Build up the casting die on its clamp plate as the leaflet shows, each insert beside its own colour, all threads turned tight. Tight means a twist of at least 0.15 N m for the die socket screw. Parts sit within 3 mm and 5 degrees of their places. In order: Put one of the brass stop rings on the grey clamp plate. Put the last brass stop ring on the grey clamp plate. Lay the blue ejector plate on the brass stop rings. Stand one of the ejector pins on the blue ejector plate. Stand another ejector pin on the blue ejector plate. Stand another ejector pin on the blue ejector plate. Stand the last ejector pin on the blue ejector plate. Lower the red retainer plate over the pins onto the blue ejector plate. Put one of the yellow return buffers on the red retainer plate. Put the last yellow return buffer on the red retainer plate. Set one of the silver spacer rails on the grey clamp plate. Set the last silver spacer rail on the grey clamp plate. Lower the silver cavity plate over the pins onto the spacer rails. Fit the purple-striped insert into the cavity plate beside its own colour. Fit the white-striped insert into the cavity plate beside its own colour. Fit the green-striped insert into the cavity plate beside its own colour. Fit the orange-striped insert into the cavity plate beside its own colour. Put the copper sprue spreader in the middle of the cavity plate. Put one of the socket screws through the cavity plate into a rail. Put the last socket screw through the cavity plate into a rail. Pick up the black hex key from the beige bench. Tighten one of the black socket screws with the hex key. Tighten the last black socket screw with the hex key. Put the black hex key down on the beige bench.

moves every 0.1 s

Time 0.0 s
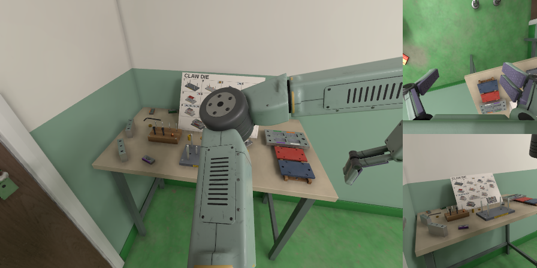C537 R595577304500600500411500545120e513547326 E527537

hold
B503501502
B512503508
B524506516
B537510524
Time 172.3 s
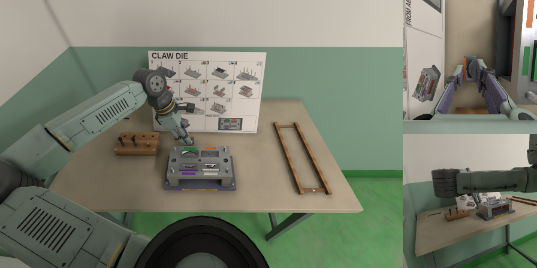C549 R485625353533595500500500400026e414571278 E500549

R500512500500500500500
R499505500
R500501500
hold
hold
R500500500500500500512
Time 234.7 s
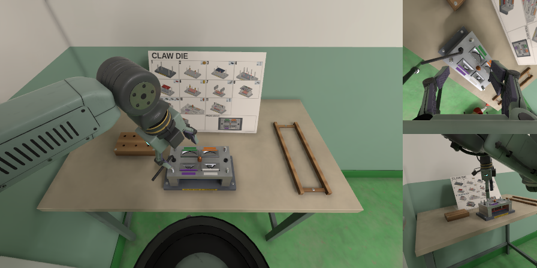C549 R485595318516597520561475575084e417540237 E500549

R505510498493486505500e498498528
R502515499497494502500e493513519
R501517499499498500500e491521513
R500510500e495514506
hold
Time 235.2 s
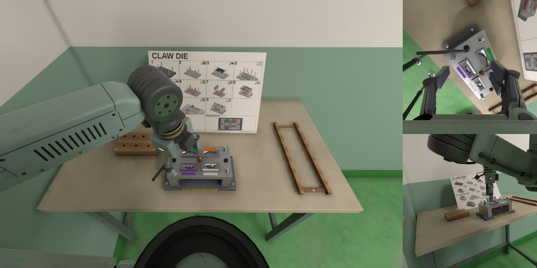C549 R486602317509598515551482584084e414544246 E500549

hold
hold
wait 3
R494503500
R488505500
R483503502499500500500
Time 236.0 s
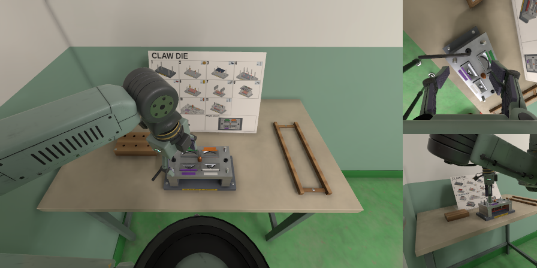C549 R484603317509598515551482584084e414546244 E500549

R480501505
R477500511
R476500517
R479500526
R485500534
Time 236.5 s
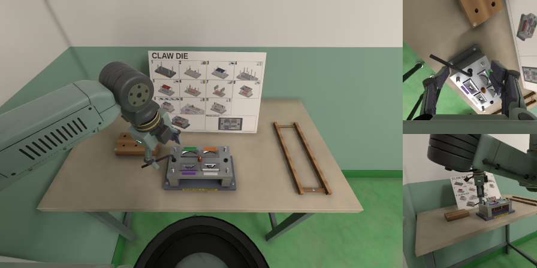C549 R472604325510599514551483584084e413549244 E500549

R498500542
R512500545
R528500539e509493551
R540500526e512492546
R548500509e513489537
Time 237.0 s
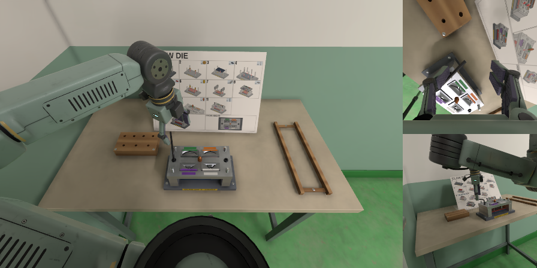C549 R481604345509599513551484584084e417545268 E500549

R547500491e508499527
R540499473e501508514
R527500461e497505497
R509500453
R492500452
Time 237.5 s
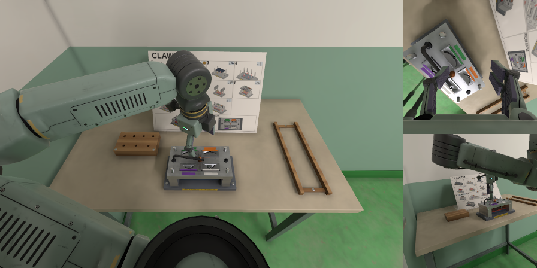C549 R498604330509599515551483584084e417546271 E500549

R473500460
R460501472
R453501489
R452500507e494521469
R460500525e497513495
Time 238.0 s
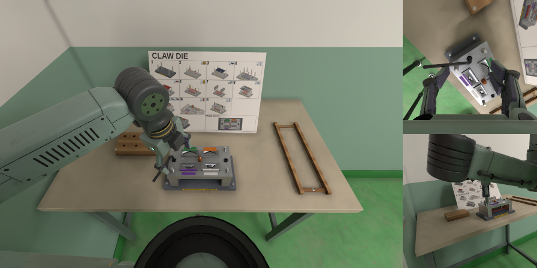C549 R478604320510598515551482584084e411556246 E500549

R471501538e499505517
R489501546
R506500548
R524500541
R538500531
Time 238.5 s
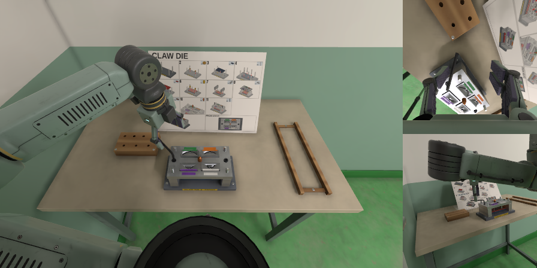C549 R476604342510599513551483584084e413555265 E500549

R545500511
R548499494
R540499476
R530500463e501495498
R511500455e492502479
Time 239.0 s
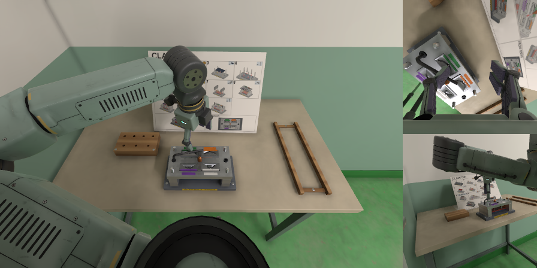C549 R498604336509599514551483584084e418548276 E500549

R494500452
R475500458
R461501469
R454501487
R451501505
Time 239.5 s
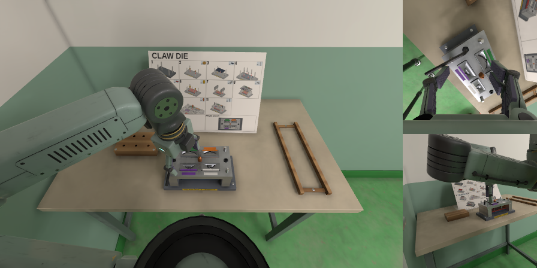C549 R484604318509598515551482584084e411556250 E500549

R459501523
R469500537e498508513
R486500546
R504500548
R522500542
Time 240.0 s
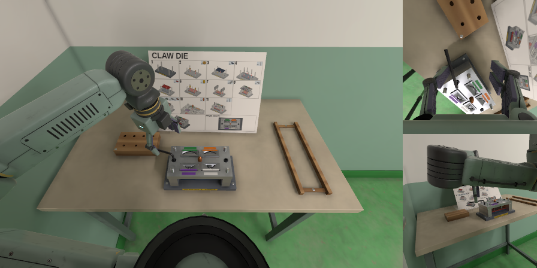C549 R472604338510599514551483584084e411559259 E500549

R536500531
R545500514
R548500497
R541500479
R532500464e501495500
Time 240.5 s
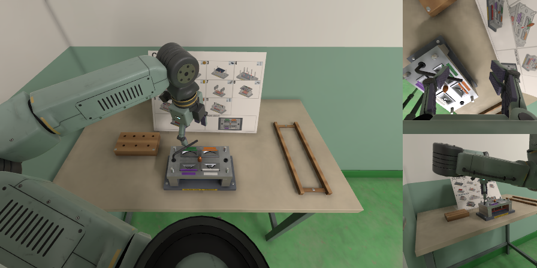C549 R495604341509599514551483584084e418552278 E500549

R513500455
R497500451
R478500459e485506447
R464500469e486511439
R455500485
